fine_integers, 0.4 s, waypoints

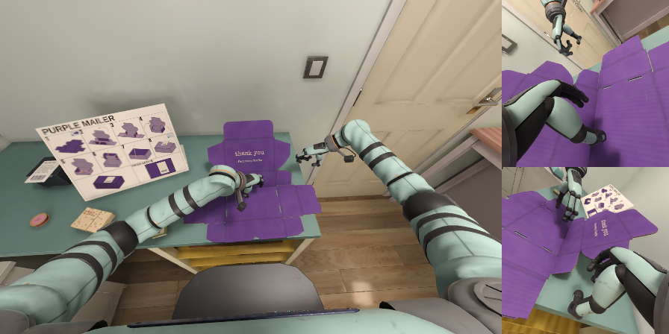R 517 -253 103, -5 12 -99, 27 96 10, 25, tips 13 13 90, 13 66 92, 5 36 63. L 421 -33 81, 8 -7 -99, -63 77 -11, 55, tips 13 -5 104, 18 -73 105, 3 -73 105. Base. Head -3 49. Camera 89 -5 625, 63 -3 -77, -5 -100 0
51747,-25265,10272,-4093,-30424,-1724,2504,1320,1332,9001,1310,6582,9168,480,3610,6256,42106,-3305,8053,-10473,28978,-1422,5518,1275,-534,10425,1768,-7305,10524,319,-7318,10506,0,0,0,-509,8476

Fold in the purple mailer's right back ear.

52590,-25264,4010,-6061,-29727,-1420,2544,1314,1324,8998,1271,6582,9157,446,3641,6203,43996,1021,2933,-7033,30596,-203,5536,1287,-538,10417,1763,-7319,10518,322,-7346,10508,15,-6,1,-511,8470
